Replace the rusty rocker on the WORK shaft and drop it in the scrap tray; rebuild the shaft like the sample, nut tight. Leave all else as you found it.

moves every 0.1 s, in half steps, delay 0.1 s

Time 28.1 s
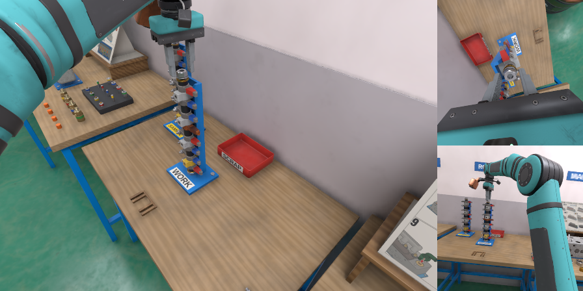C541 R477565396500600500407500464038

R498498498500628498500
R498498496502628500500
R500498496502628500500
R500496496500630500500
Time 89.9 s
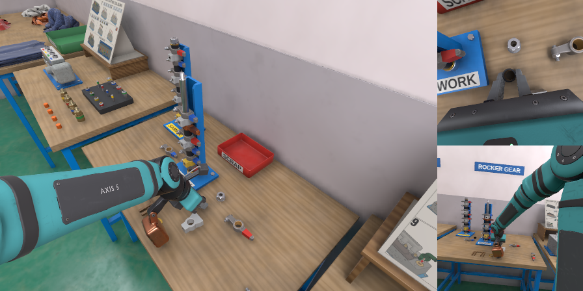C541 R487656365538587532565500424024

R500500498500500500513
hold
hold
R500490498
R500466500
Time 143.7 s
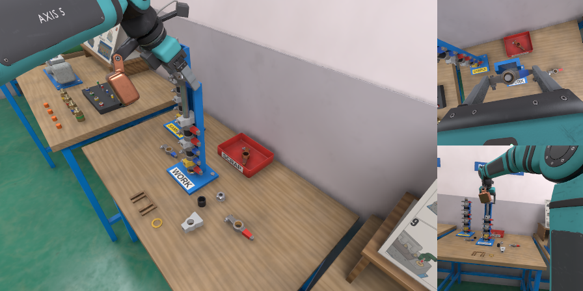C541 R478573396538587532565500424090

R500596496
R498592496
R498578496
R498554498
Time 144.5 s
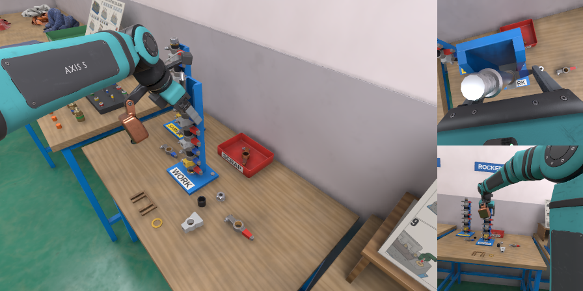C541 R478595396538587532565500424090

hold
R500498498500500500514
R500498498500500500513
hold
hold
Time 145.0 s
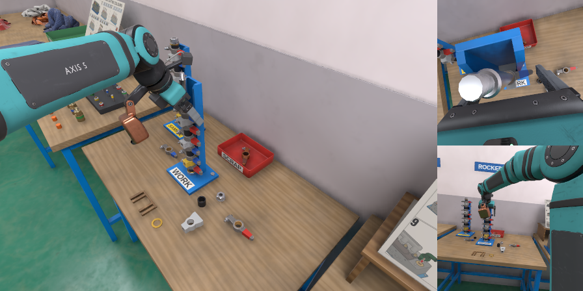C541 R478595396538587532565500424103

R488490488
R469478473
R446478450
R431494429
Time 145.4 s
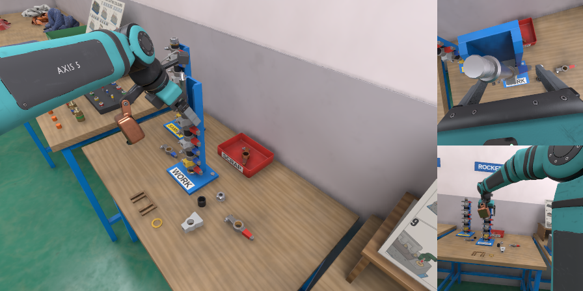C541 R475593394538587532565500424103

R445530424500500500497
R483568431
R522596443500500502487
R546608452
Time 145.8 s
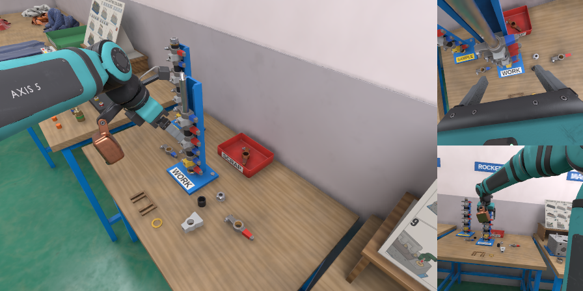C541 R469603380539586533565500424087

R552608452500500500487
R552608454
R550608452498500500486
R550608454
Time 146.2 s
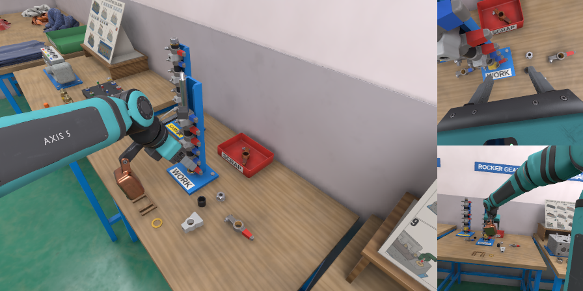C541 R478623372538586533565500424060

R548604458500500500486
R542600464
R527584473500502500491
R513562482
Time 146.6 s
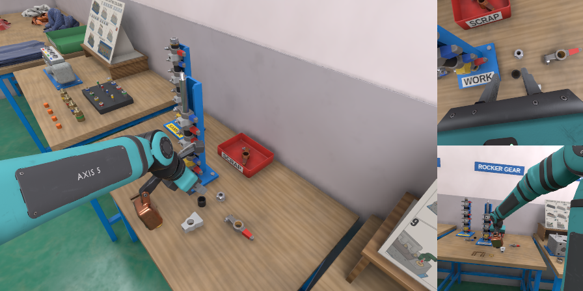C541 R486640366538586533565500424038

R504536492
R500516496
hold
hold
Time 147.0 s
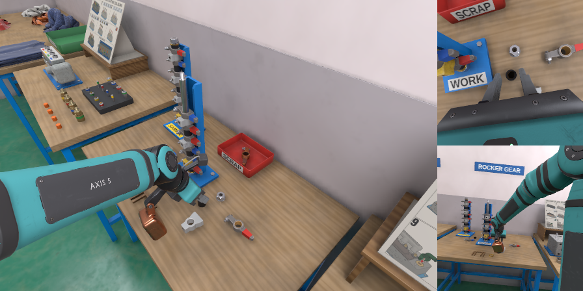C541 R487647365538587532564500423037

hold
R500514498
R500532498500498500500
R500540498
R500534498
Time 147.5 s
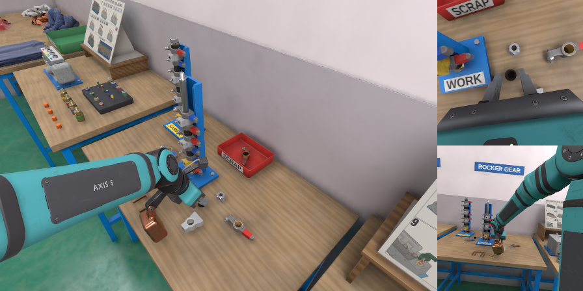C541 R487651365538587532565500424037

R500522498
R500514498
hold
hold
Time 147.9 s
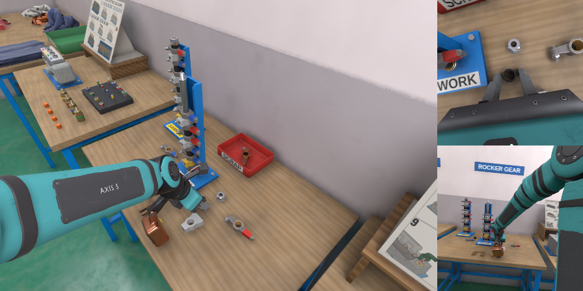C541 R487656365538587532565500424037

hold
R500498498500500500462
hold
hold
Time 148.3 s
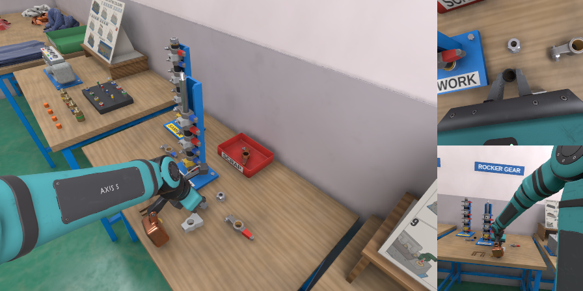C541 R487656365538587532565500424025

hold
R500492498
R498470498
R498442498
R498408500
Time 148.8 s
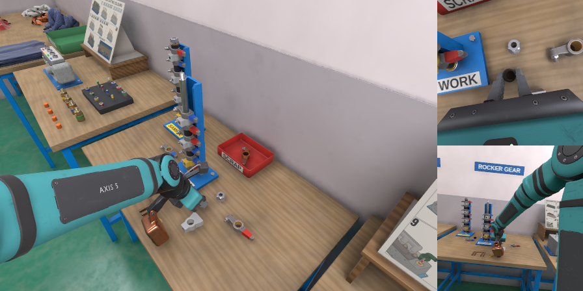C541 R487653365538587532565500424024

R498388506
R496376510
R495374514
R495374516
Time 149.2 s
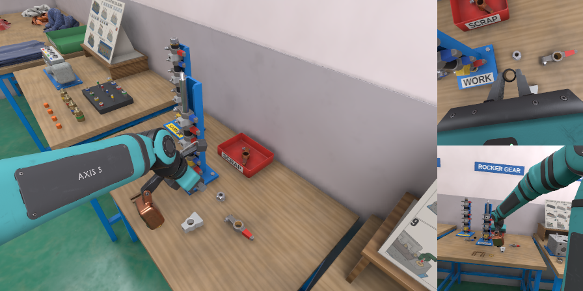C541 R486634366538587532565500424024

R495374516
R493374516
R493372516
R493374516
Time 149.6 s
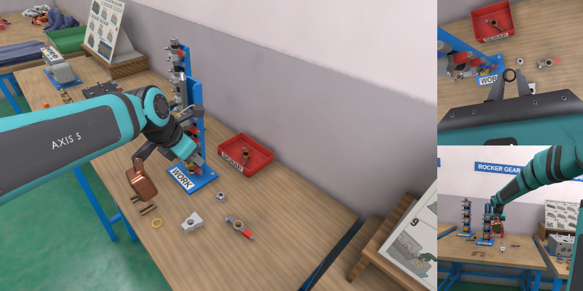C541 R485611369538587532565500424024

R495374516
R493376522
R491378528
R486384539
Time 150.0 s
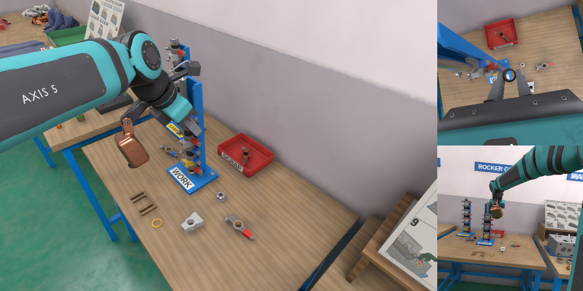C541 R484589373538587532565500424024

R484388551
R479394563
R477402573
R475414575
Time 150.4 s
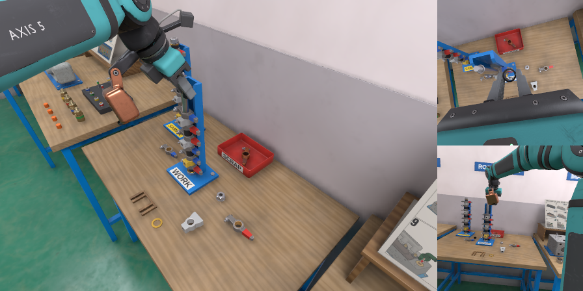C541 R481569383538587532565499424024

R475430571
R484466551
R491500528502500500500
R498516508
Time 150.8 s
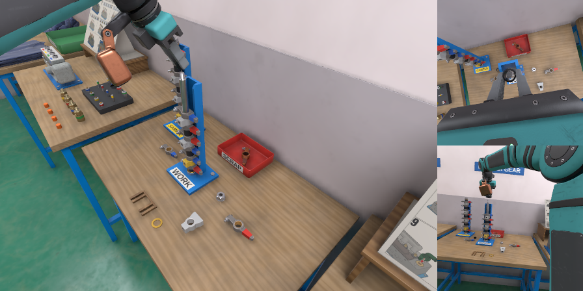C541 R477559396538587532565499424024

hold
R498500498
hold
hold
R500510498
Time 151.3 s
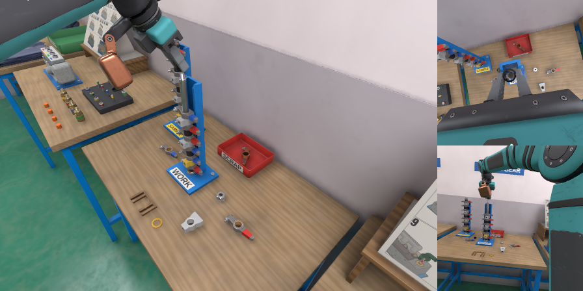C541 R477561396538587532565500424024

R498522498
R498534496
R498540496
R500550496
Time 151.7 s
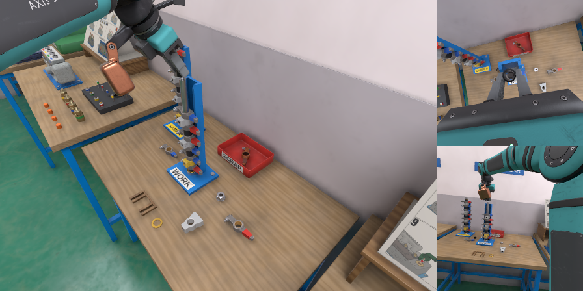C541 R477565396538587532565500424024

R500560498
R500574498
R498584496
R498582496
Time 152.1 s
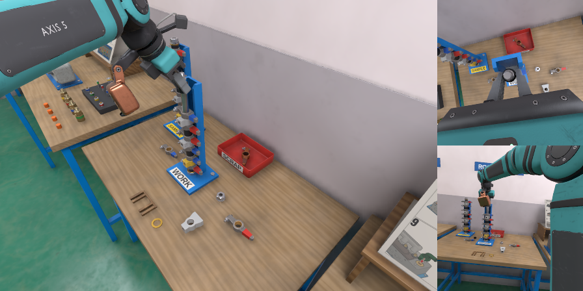C541 R477578396538587532565500424024

R498568496
R500546496
R500526496
R500512496
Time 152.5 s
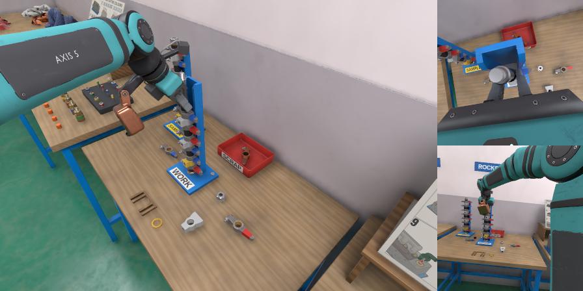C541 R477590396538587532565500424024

hold
hold
R498500498500500500515
R498500498500500500513
hold
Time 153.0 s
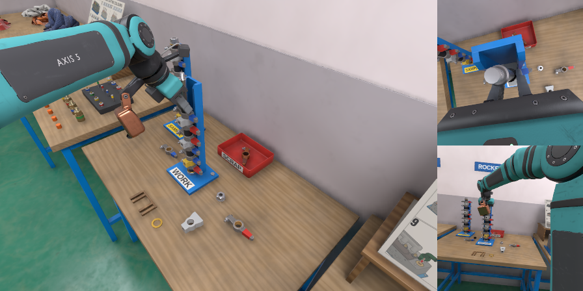C541 R477591396538587532565500424039

hold
R490488488
R473478475
R448476456
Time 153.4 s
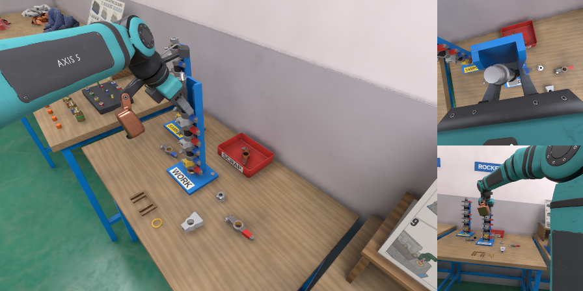C541 R476591395538587532565500424037

R424488441
R412516448500500500510
R409546478
R413570513500500500514
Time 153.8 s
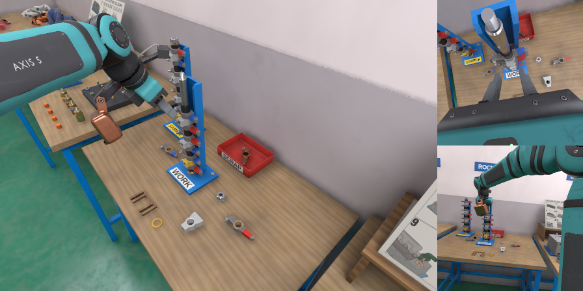C541 R463590386538586533565500424047

R419584535
R428586545500500502510
R438588552
R456590558500500502511
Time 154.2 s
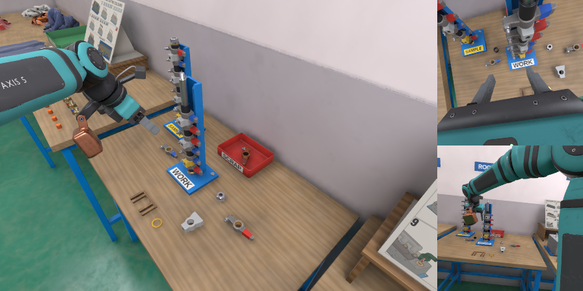C541 R450603392539586532564500424067

R473592567
R497592574500500500510
R519588579
R535584579500498500510
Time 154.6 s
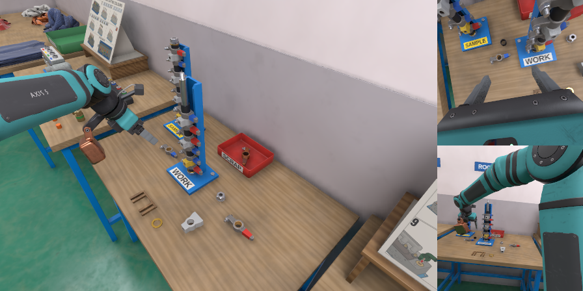C541 R444621404538587532564500423088

R541580578
R539578572502498500505
R534576559502500500500
R522566541
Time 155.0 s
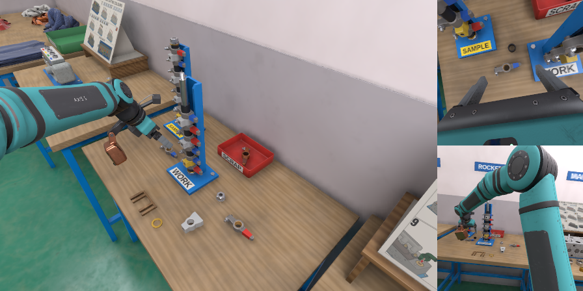C541 R451636419538587532565499424103

R513550521
R506530506
hold
R500502498
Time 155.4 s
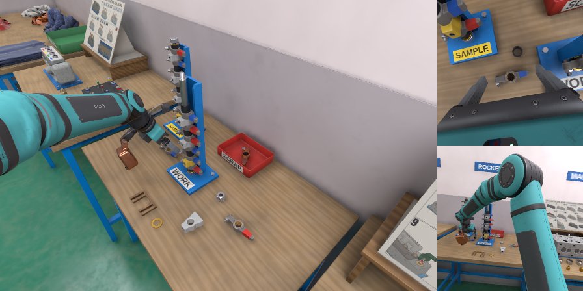C541 R454648424538587532565500424103

hold
hold
R498514498
R498530498
R498540498
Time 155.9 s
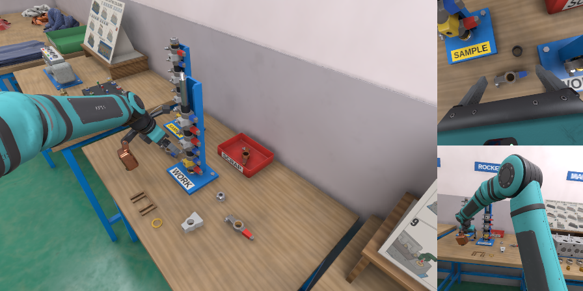C541 R454648424538587532565500424103

R500534498
R500522498
R500512498
hold
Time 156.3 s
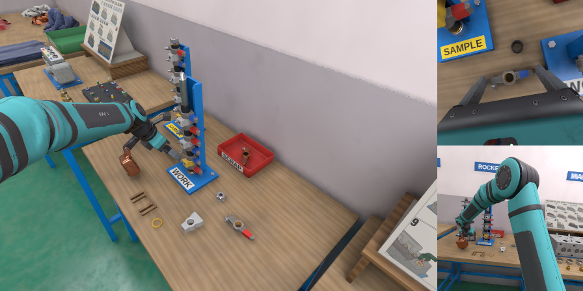C541 R454656425538587532565500424103

hold
hold
R500498498500500500460
R500498498500500500460
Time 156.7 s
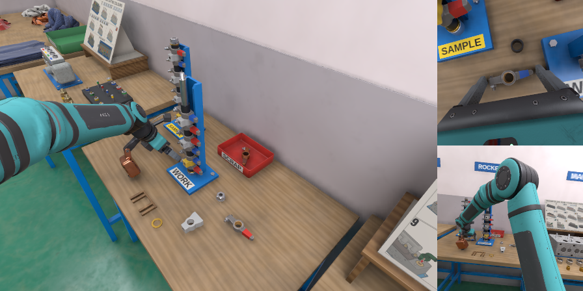C541 R454656424538587532565500424097

R500496498500500500460
R500496498500500500490
R500492498500500500490
R498468498500500500490
R498438498
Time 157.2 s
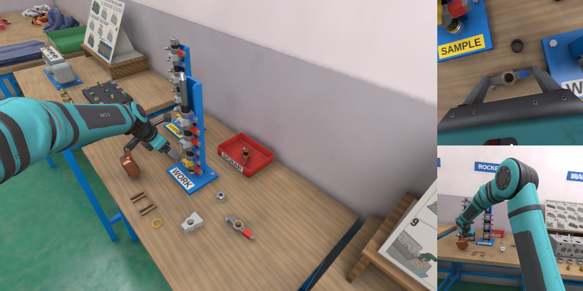C541 R454656424538587532565500424090

R500404494
R504384492
R508372488
R508370488
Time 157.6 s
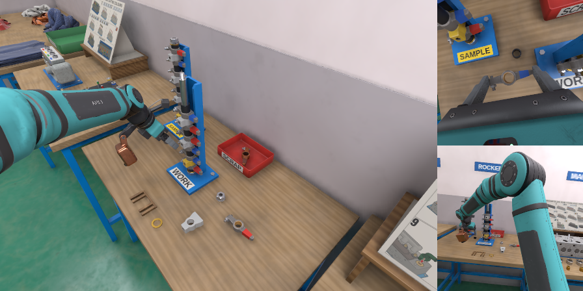C541 R455637424538587532565500424090

R511368486
R511370486
R511368486
R509370486
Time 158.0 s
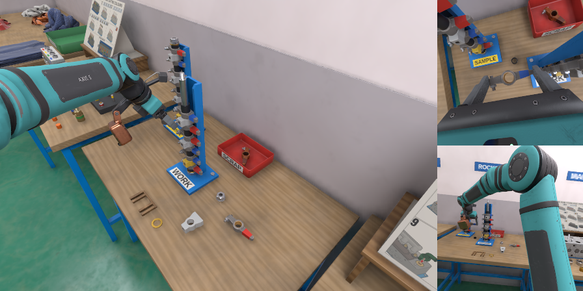C541 R456616422538587532565500424090

R509370486
R511370484
R511370486
R511370486
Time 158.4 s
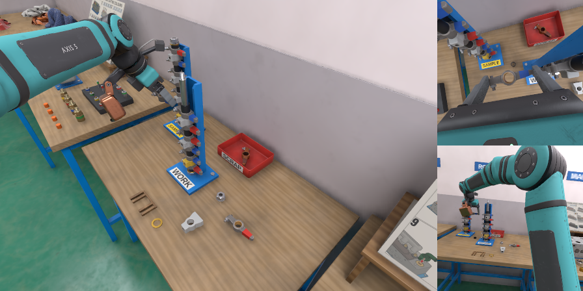C541 R458590419538587532565500424090

R511370484
R515370481
R523378469
R538388455
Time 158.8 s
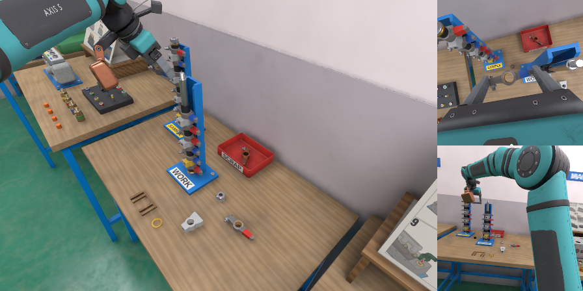C541 R460570417538587532565500424090

R555414434
R567440419
R572476413
R565498419
